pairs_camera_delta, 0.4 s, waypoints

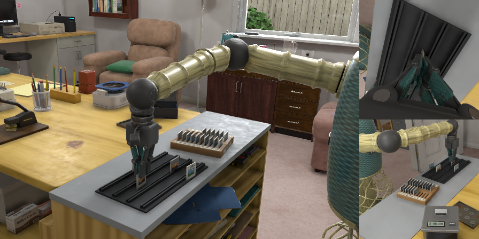R -109 147 1077, -3 94 33, -89 -18 43, 2. Camera 550, 3 -95 -32

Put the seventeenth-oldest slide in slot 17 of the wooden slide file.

position x=+0 y=-5 z=-1 rotation rx=-0.1 ry=+0.0 rz=+0.0 grip=-2
